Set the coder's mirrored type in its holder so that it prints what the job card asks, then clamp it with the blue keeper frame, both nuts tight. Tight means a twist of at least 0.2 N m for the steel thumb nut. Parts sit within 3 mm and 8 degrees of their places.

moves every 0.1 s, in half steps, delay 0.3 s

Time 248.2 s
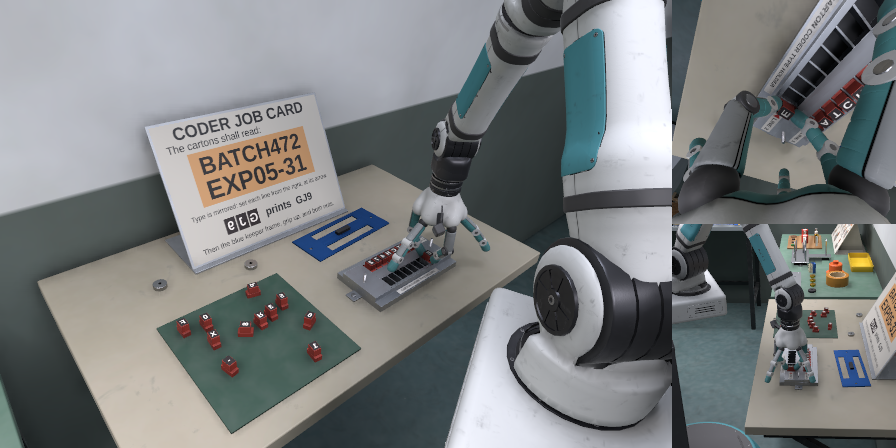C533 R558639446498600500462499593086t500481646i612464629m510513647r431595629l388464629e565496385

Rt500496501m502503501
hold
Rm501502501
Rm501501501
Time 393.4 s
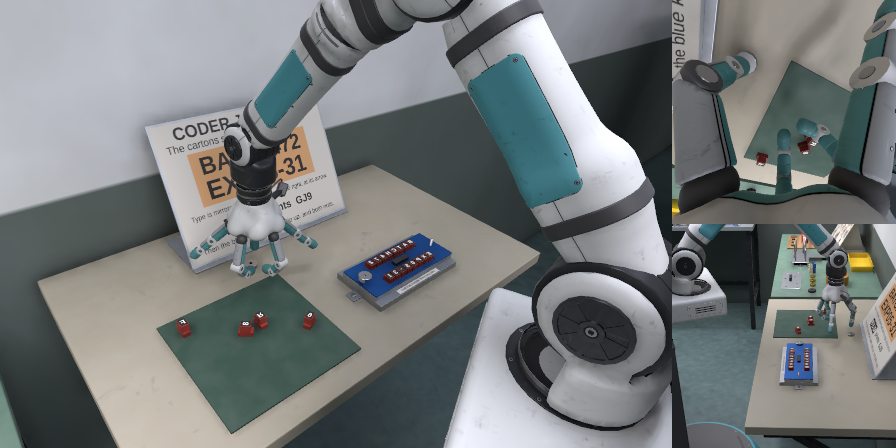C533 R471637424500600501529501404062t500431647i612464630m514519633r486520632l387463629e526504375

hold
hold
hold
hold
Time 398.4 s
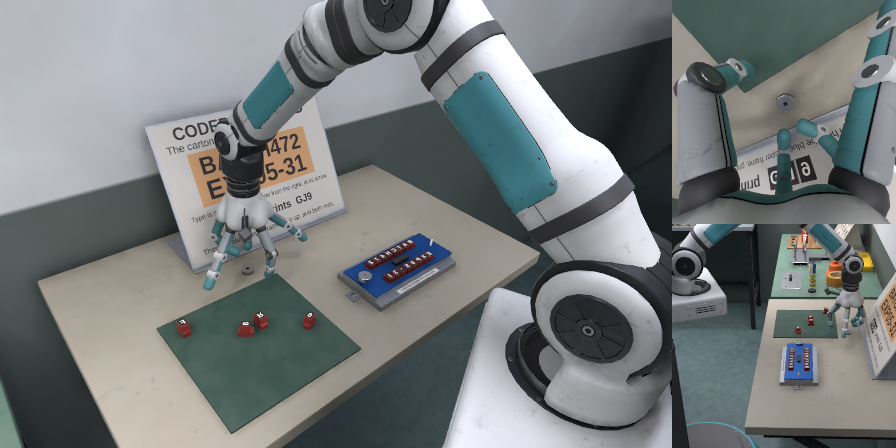C533 R465641437500600500433500574058t500436647i613463629m514519632r486519632l387463629e521513383

Rt500502500
hold
hold
hold
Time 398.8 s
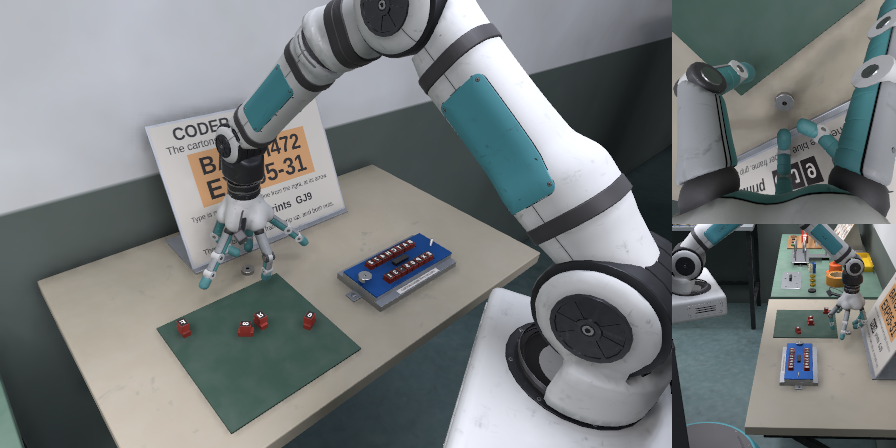C533 R464641437500600500435500576057t500438647i613463629m514519632r486519632l387463629e521514383

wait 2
Rt500498501i499501501m497496497r503496497l502501502
Rt500511500i496501503m493491493r507491493l506502505
Rt500524497i494502506m490487489r510487489l506502505
Rt500523496i494502505m493490492r507490492l506502505
Rt500479500i504499497m506508506r494508506l495499496
Rt500473502
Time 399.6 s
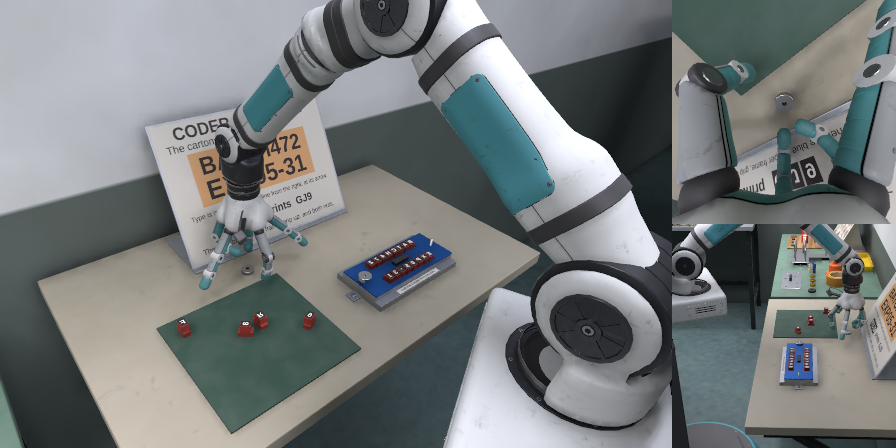C533 R464641437500600500435500576043t500444647i610464632m510514628r490514628l391464632e521514383

Rt500481501
Rt500495500
Rt500497500
Rt500496500
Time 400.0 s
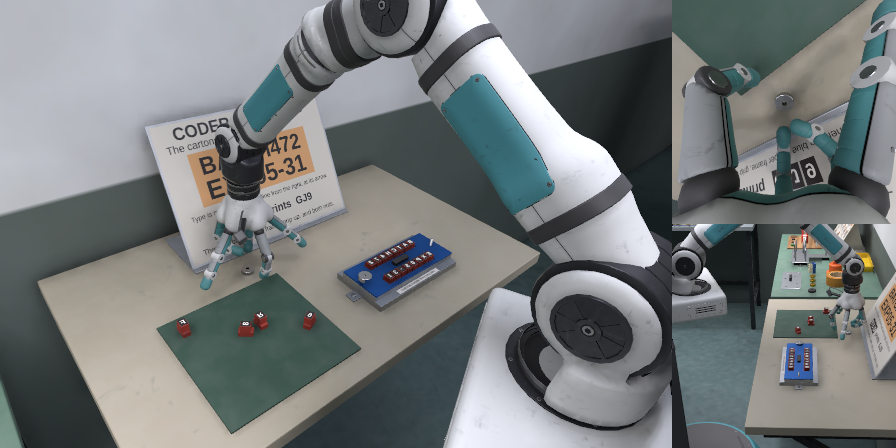C533 R464641437500600500435500576055t500435647i612464630m512517631r488517631l388464630e521514383

hold
Rt500501500
Rt500504500
Rt500506500
Rt500506500
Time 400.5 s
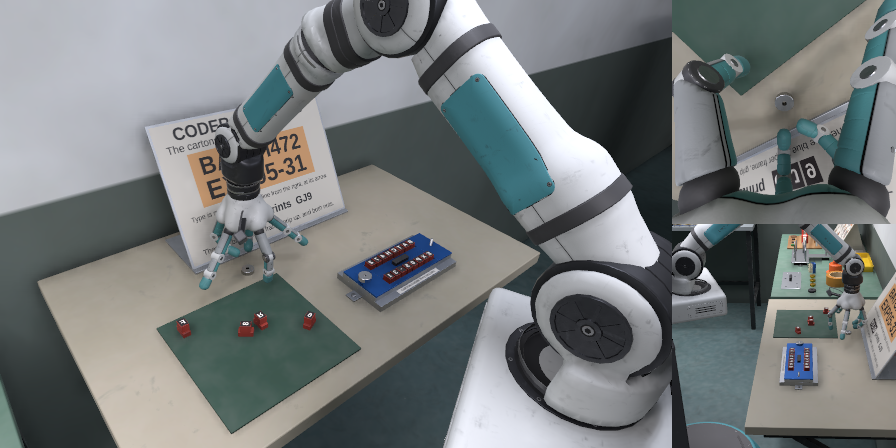C533 R464641437500600500435500576062t500431647i612464630m514519632r486519632l387464629e521514383

Rt500505500
hold
Rt500502500
hold
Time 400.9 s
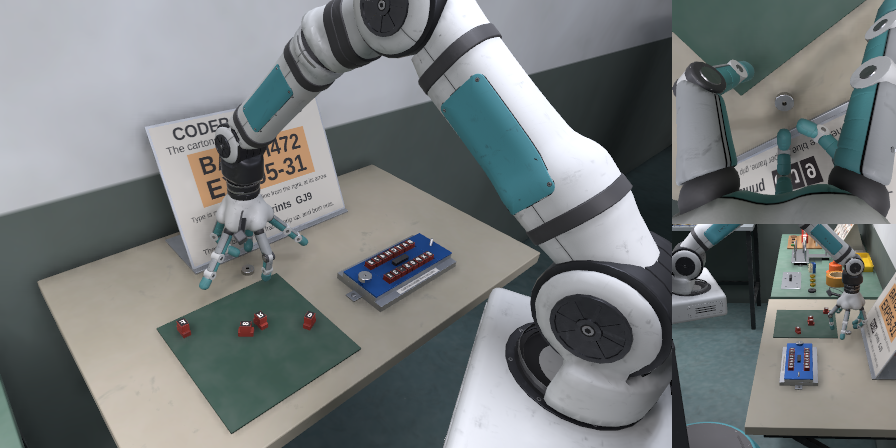C533 R464641437500600500435500576057t500438647i612464630m514519632r486519632l387464629e521514383

Rt500499500
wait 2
Rt500492500m499498499r501498499
Rt500506500i498500501m495493495r505493495l503501502
Rt500521499i495501504m491488491r509488491l506501505
Rt500527497i493502506m491488491r508488491l506502505
Ri495502504m495493494r505493494l506502505
Rt500474501i508498493m507510508r493511508l495499496
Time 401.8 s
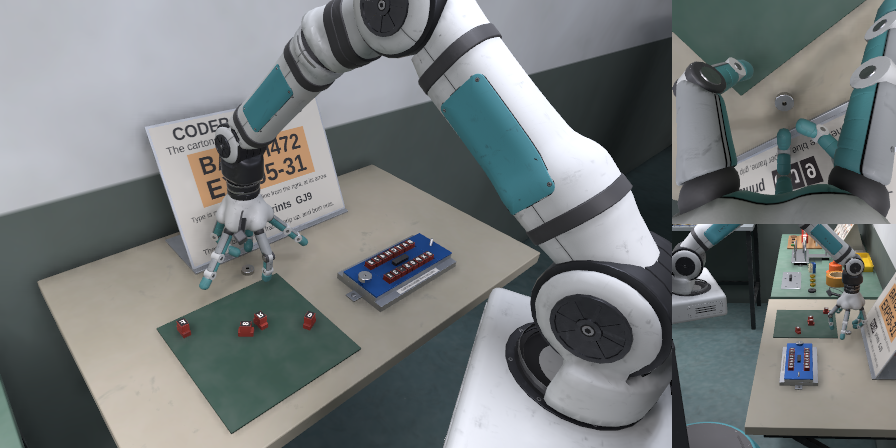C533 R464641437500600500435500576049t500439647i610464632m511515630r489515629l389464631e521514383

Rt500472502m508512508
R503508495t500482501m507511507l494498495
R504524488500498500500t500494499
R502532487t500496500m501502501
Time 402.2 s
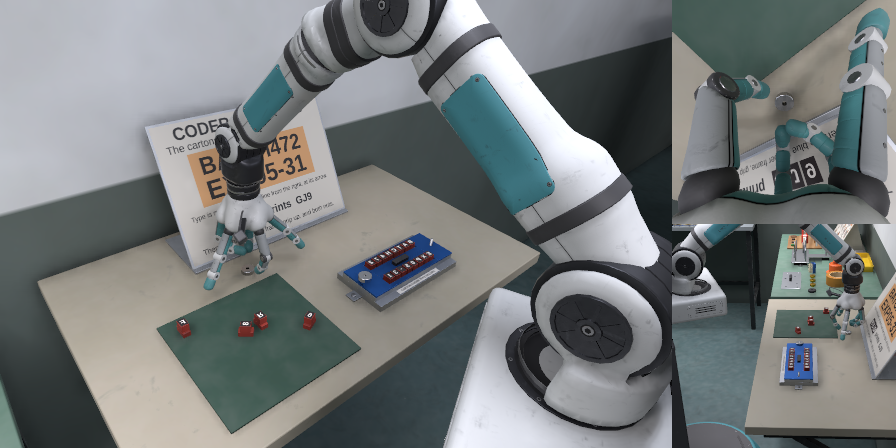C533 R464641437500600500435500576050t500438647i608465634m511515630r489515630l389464631e521514383

R500528496t500495500
R502526496
Rt500500501
R504522496t500502501
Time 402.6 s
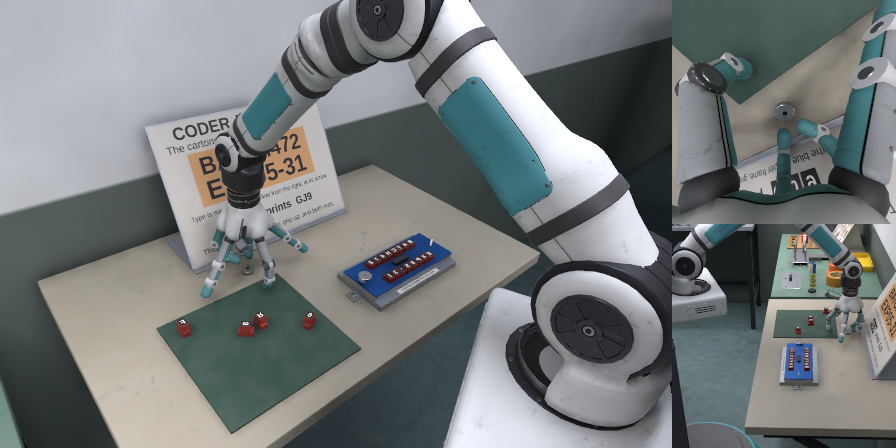C533 R464645436501600499434501575060t500433646i611464631m514519632r486519633l387464629e520516384

Rt500503501
Rt500504501
Rt500497501m498498500r502498500
Rt500497501m497496500r503496500
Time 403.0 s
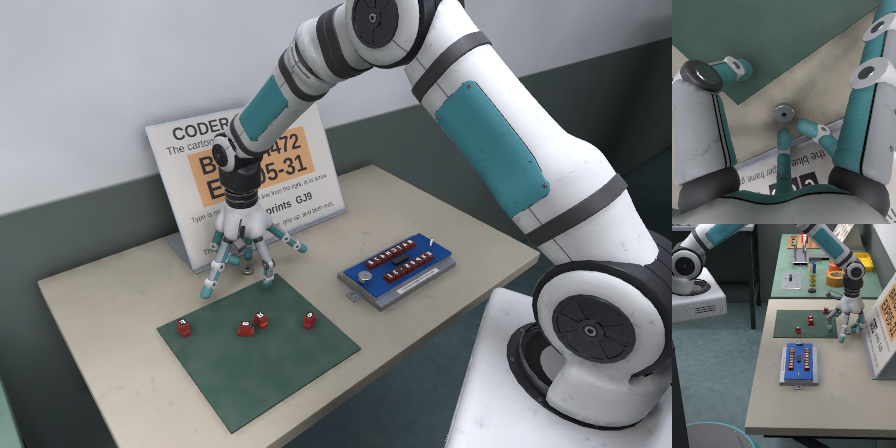C533 R464646436503600497434504575060t500434646i611464631m514519632r486520633l387464629e519517385

Rr503496500
Rm497496500r503496500
Rt500497501m497496500r503496500
Rm497496500r503496499
Rt500496502m497496500r503495500
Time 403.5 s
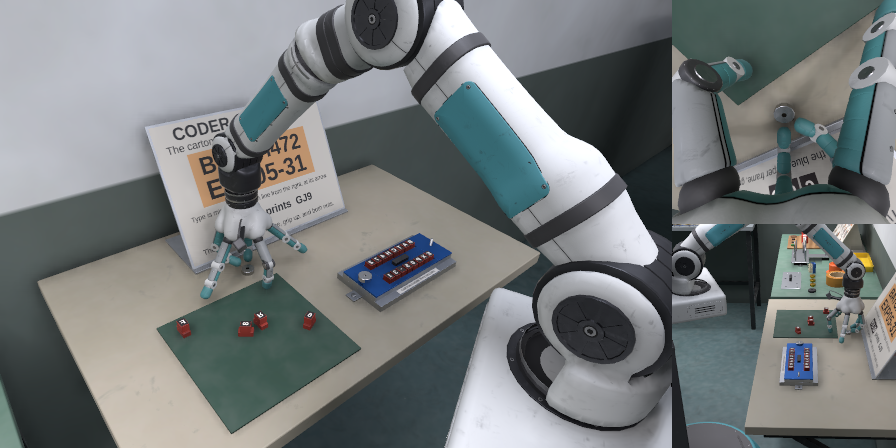C533 R464646436503600497434504575054t500434645i611464631m512516633r488516633l387464629e519517385

Rt500491502m497496500r503496500
Rt500490502m497496500r503496500
Rt500488501m497496500r503496500
Rt500488500m497496499r503496499
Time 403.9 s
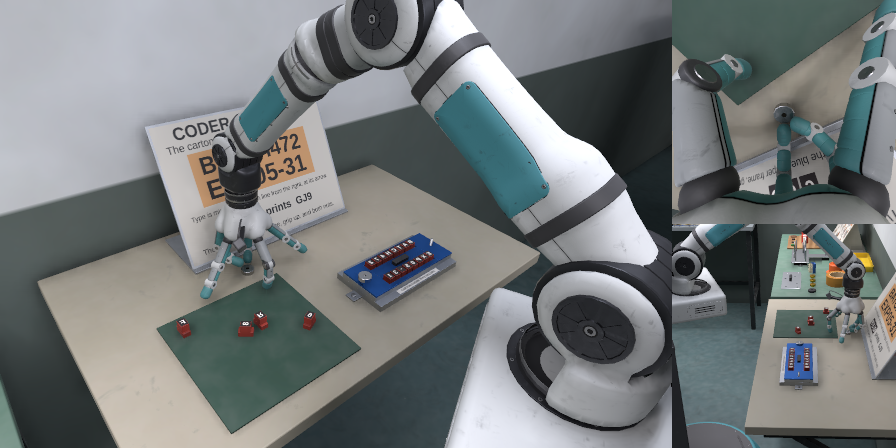C533 R464646436503600497434504575047t500433645i611464631m508511633r492511633l387464629e519517385

Rt500487500m496495500r504495500
Rt500486500m495495501r505495501
Rt500494502i499500500m497498497r504498497l502500502
Rt500498502i496501503m495497494r505497494l505502505
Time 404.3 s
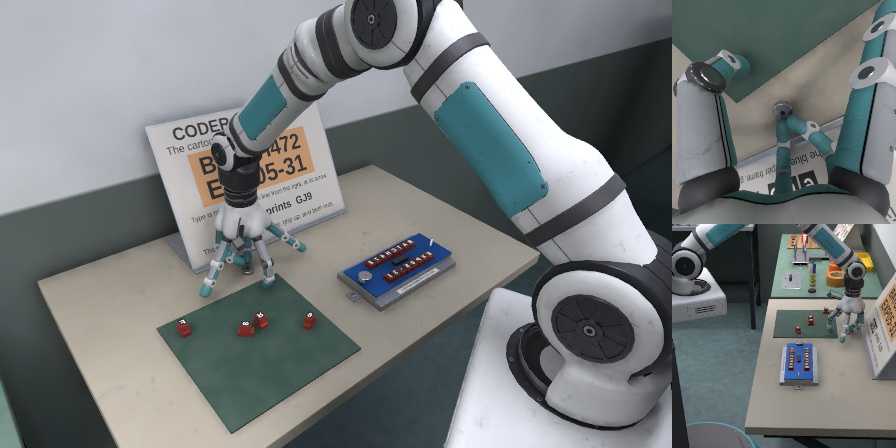C533 R464646437502600497434504575044t500430646i611464631m507507633r493507634l387464629e519517385

Rt500500502i494502505m495497493r505497493l507502506
Ri495502504l507502506
Ri497501502l506502505
Ri498500501l506502505
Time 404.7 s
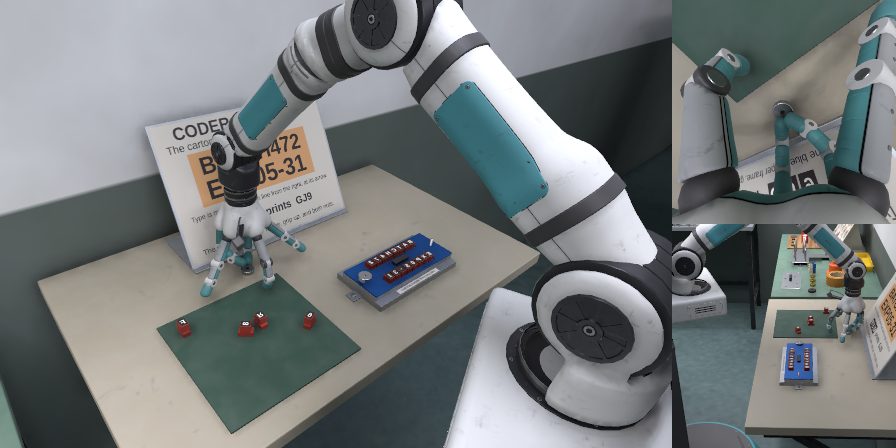C533 R464645436503600497434504575039t500431648i606466635m506504633r494503632l390464632e519517385

hold
Ri502499499m496499497l503501502
Rr504500498
Rl501500501
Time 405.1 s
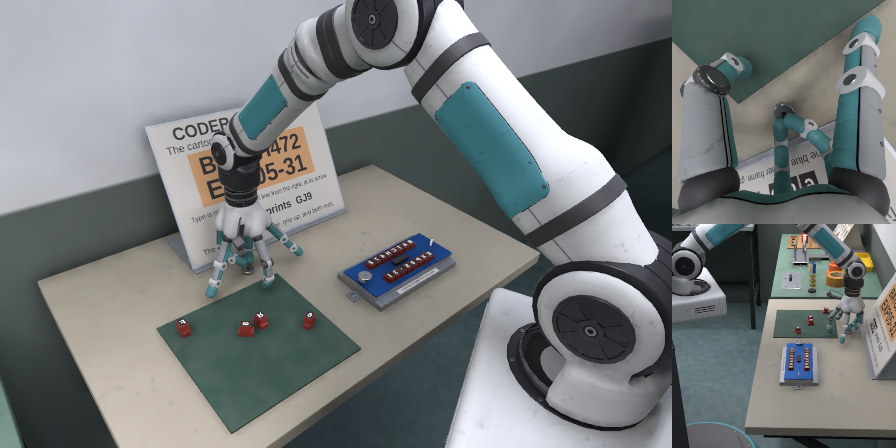C533 R464645436503600496434505575037t500433648i597468642m506503631r494502631l398467638e519517385

Rt500497501i501500499l503501502
Rr503500498
Ri499501501m497499498l501501501
Ri497501502l501500500
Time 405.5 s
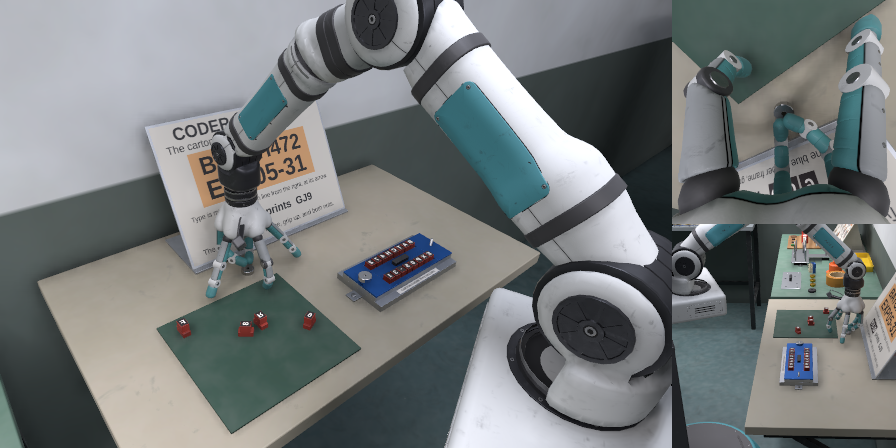C533 R464645436503600496434505575037t500433648i599468640m506503631r494502630l401468641e519517385

Ri497501502l500500499
Ri500500499
Ri500500499r502500499l503501502
Ri499500501m498500498l506502503
Ri495502503
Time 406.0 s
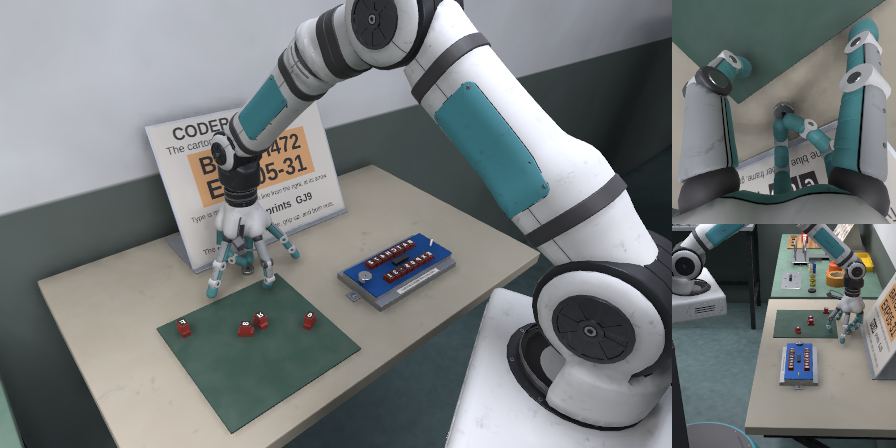C533 R464645436503600496434505575038t500432648i596469642m506502630r494502630l403469641e519517385

Ri495501502
Ri500500499l503501501
Ri499500500
Ri496501502
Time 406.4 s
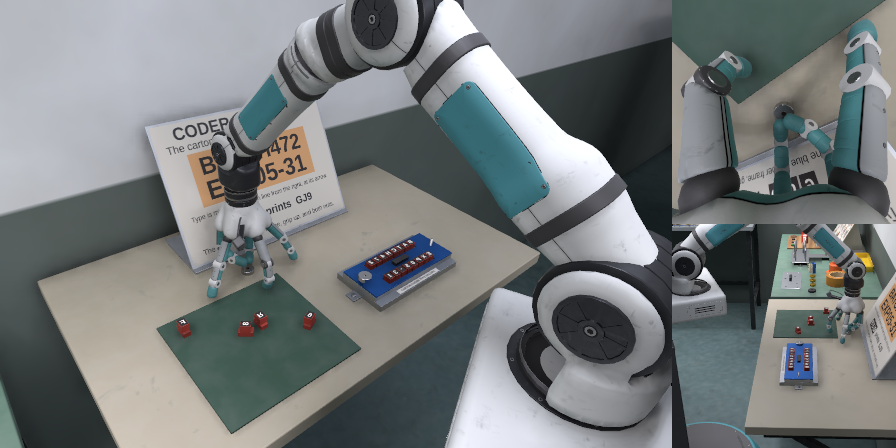C533 R464645436503600496434505575038t500432648i593470644m507503630r494502629l409470644e519517385

hold
hold
hold
hold
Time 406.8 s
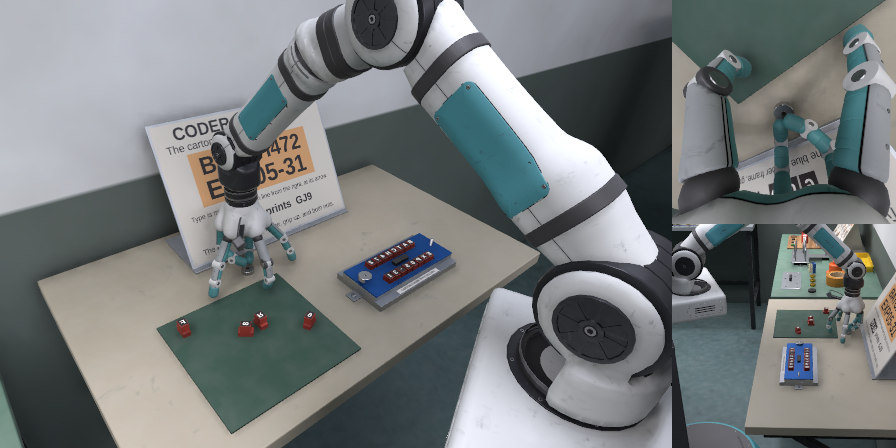C533 R464645436503600496434505575038t500433648i590470645m507503630r494502629l411471645e519517385

Rr501500499
hold
Rm498499499
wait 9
R504514496
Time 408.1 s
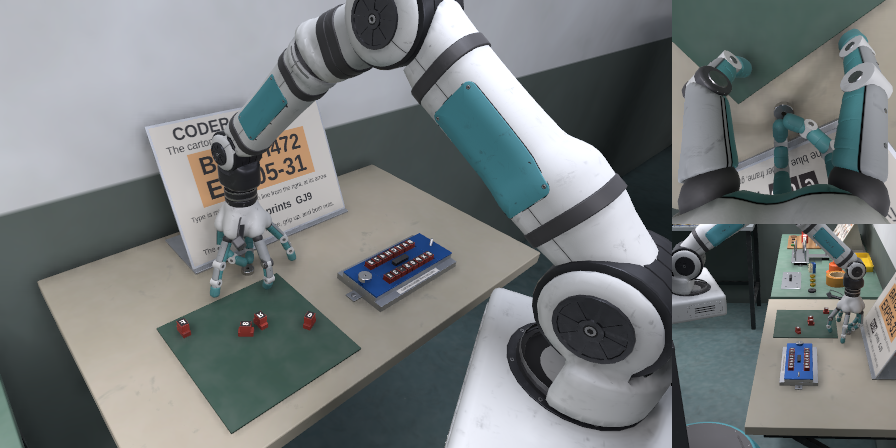C533 R464645436503600496434505575038t500432648i589471645m506502630r493502629l411471645e519517385

R504500496
R504476496
R509452495
R523434503506508505500
R547438510503518504500
R578460518502528501500t500488498i524493484m500502504r500503504l476492484
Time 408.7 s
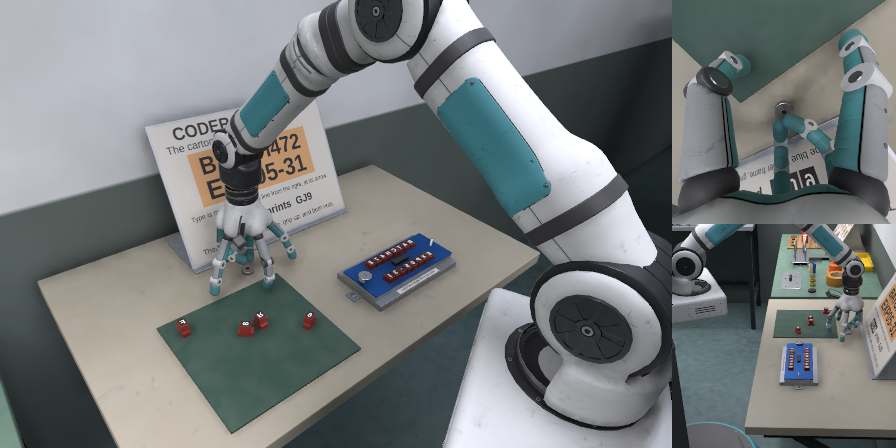C533 R465640435501600499434502575040t500430649i589471645m506502630r493502629l411471645e522513382

R604484525500538500500m499500505r501501506
R614498527500542500500
R618500527500544500500t500496499r502499502
R619500525498544499500i502499498m498499500
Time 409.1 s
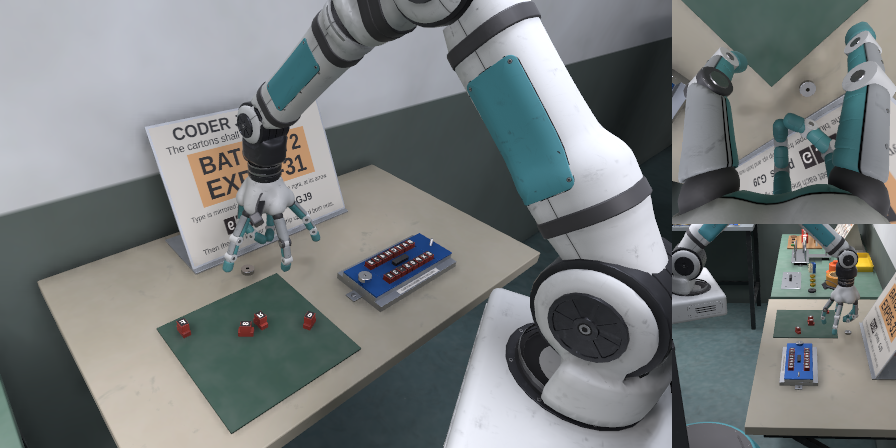C533 R480632439500600500450499587048t500420648i606466635m507504633r493503633l394465635e532504380

R617498524498542499500t500500499
R616498526501542498500r502500499
R618500527501542498500t500502500m498500499
R619500525501542498500t500503500
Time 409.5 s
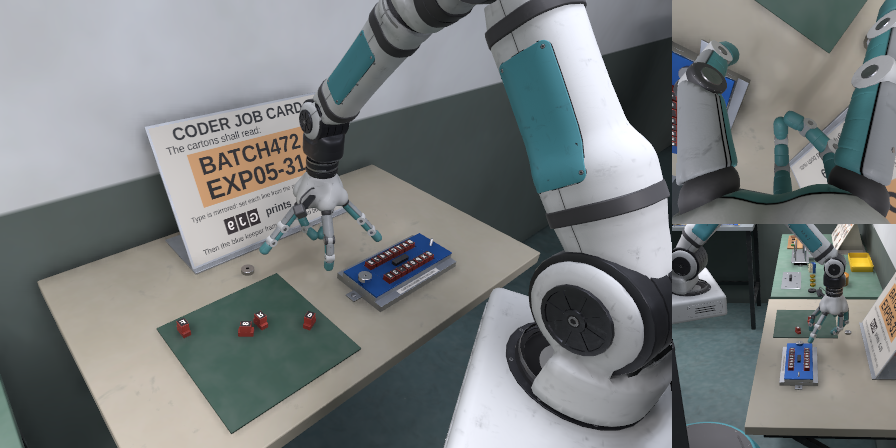C533 R505632445499600499481500598049t500417647i613464630m507503636r493503635l387463629e544499381

R617500524501542498500t500504500
R617498524501544498500t500504500
R617500524500544500500m497500499
R613502524500540500500
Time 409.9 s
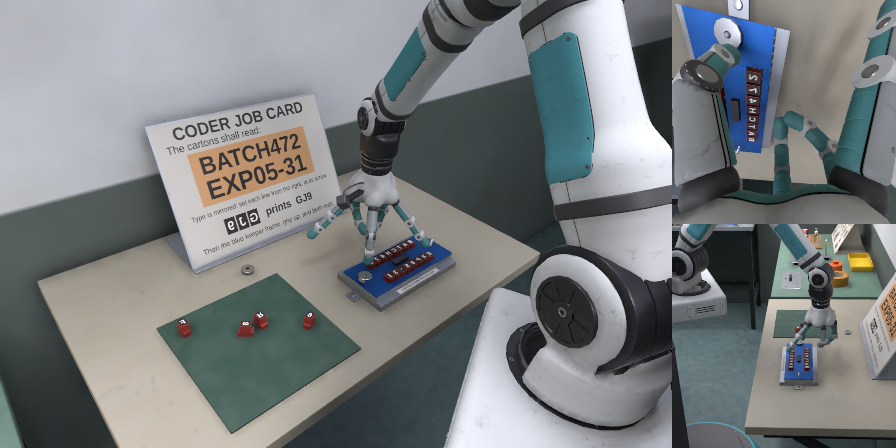C533 R531632451499600500513500599046t500420647i613463629m507503635r493503635l387463629e554497383

R603504522499536497500
R575514515499528497500
R543522508501516498500t500499500
R517518502t500495500m498500498r502500498
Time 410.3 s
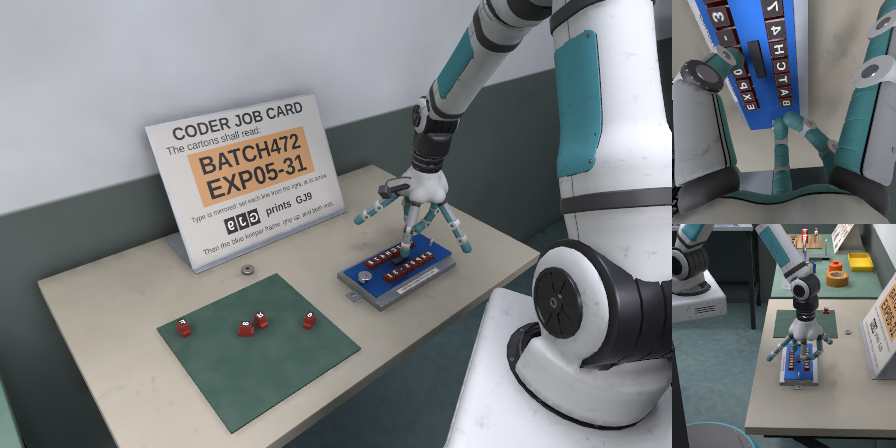C533 R555632456499600500542501591045t500423646i613463629m506503636r493503635l387463629e564497386

R504506500501502498500t500500501i499500501m497498496r504498496l502501502
Rt500497500i500500499m498499500r503500500l499500500
Rt500501500
Ri501500499r502500501
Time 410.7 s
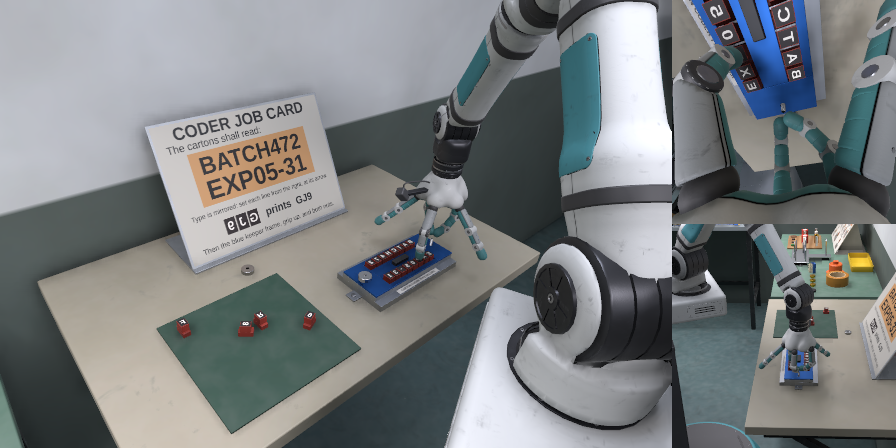C533 R561636457500600500549500587046t500420647i613463630m506503634r493502634l387463629e566499388

Rt500501500
Rt500499500
hold
R499498497t500501500
Rt500504500
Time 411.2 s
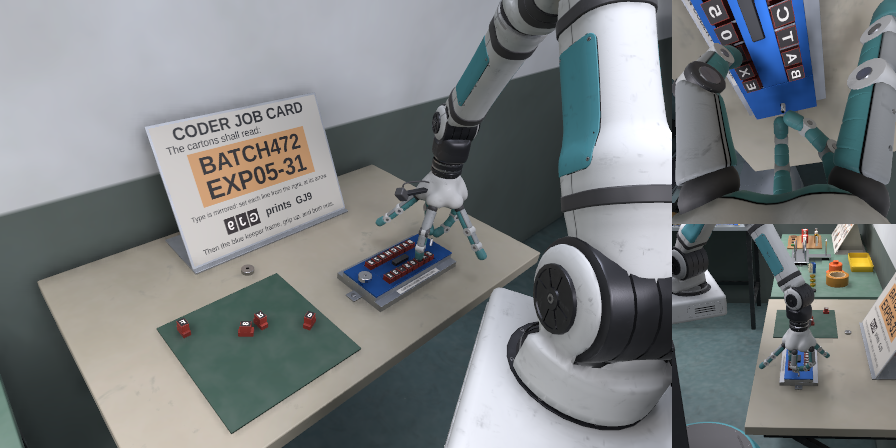C533 R561636457500600500549500587046t500420647i611464631m507503636r494503636l388464630e566499388

Rt500505500
Rt500505500
Rt500504500
Rt500503500
Rt500503500
Rt500504500
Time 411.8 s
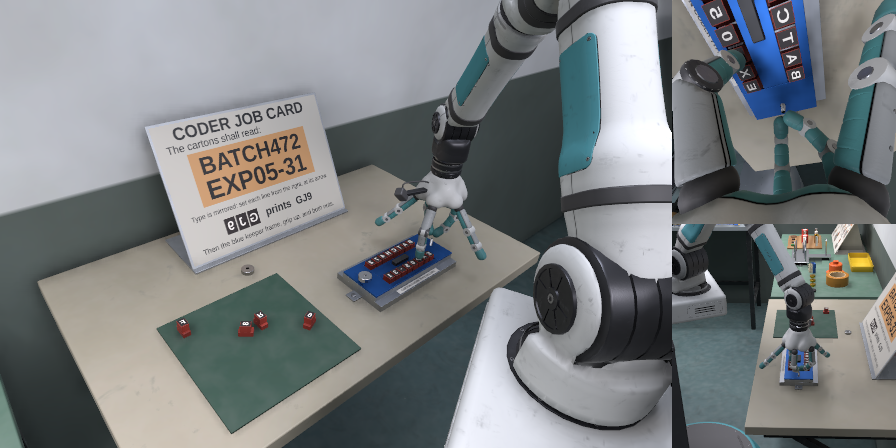C533 R560636457500600500549500587043t500426647i611464631m507503636r494502636l388464630e566498388

Rt500504500
Rt500503500
Rt500503500
hold
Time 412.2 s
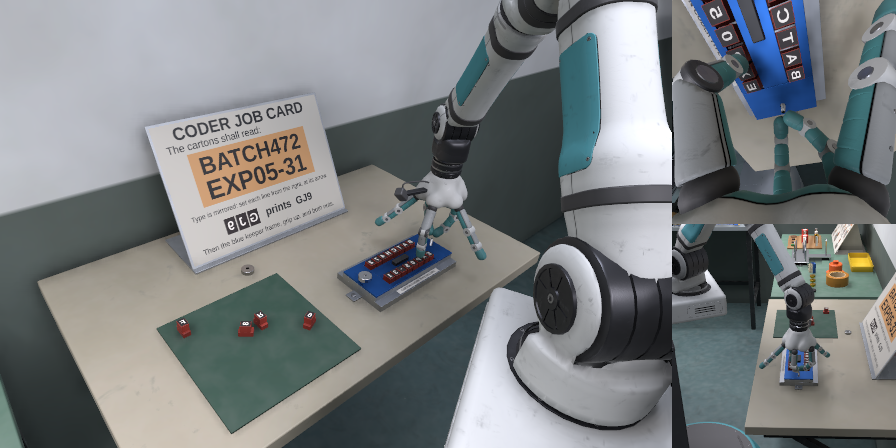C533 R560636457500600500549500587040t500430647i611464631m507503636r494502636l388464630e566498388

hold
Rt500501500
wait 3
Rt500499500m497499497r503499497l500500499
Rt500503500i499500500m495497495r504497495l502500501
Rt500499500i502499498m498500499r502500499l499500499
Rt500501500l497499497
Rt500499500
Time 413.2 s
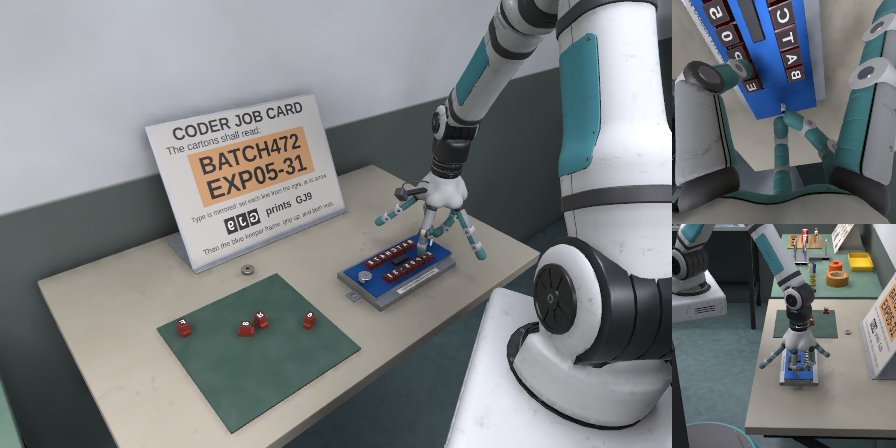C533 R560636457500600500549500587037t500434647i611464631m506502635r494502635l389464631e566498388

Rt500497500
Rt500495500
Rt500494500
Rt500493500m498500498r502500498
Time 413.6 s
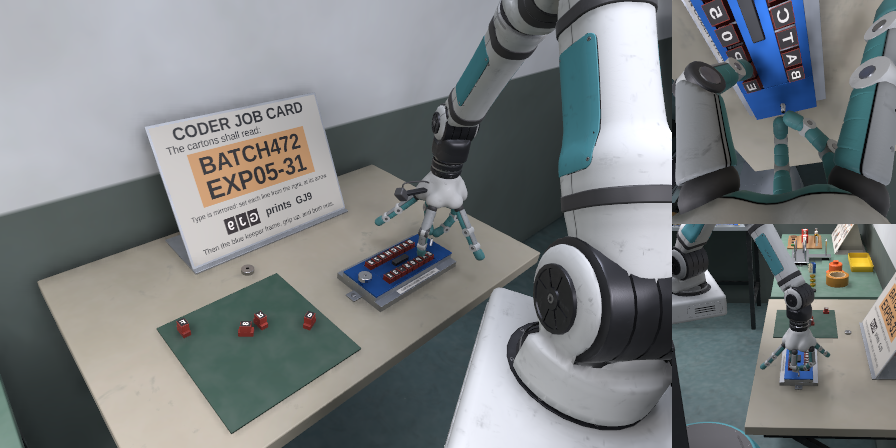C533 R560636457500600500549500587037t500433647i612463630m507502636r494502635l391465632e566498388

Rt500499501i498501501m496498496r504498496l499499499
Rt500506501i495502504m495496494r505496494l502501502
Rt500508501i493502506m495496495l505502504
Ri494502505l507502505
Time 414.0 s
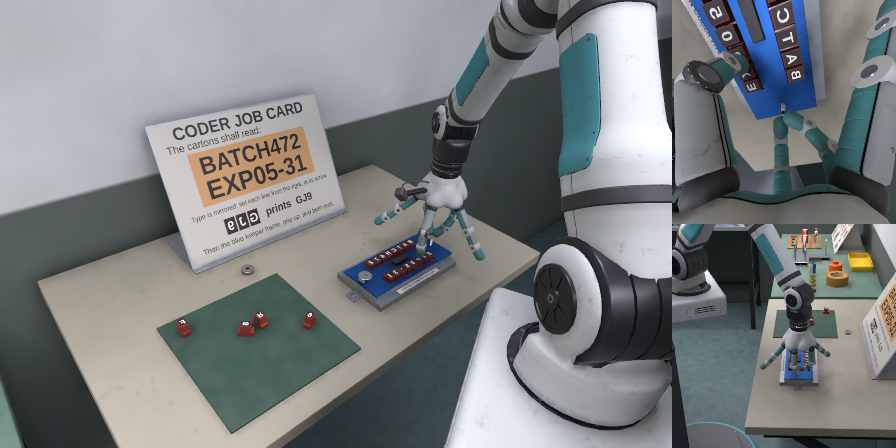C533 R560636457500600500549500587042t500426647i612463630m506502635r494502635l391464632e566498388

Ri496501503r504499498l506502505
Rm496499497l506502504
Ri498501501l506502504
Rl504501503
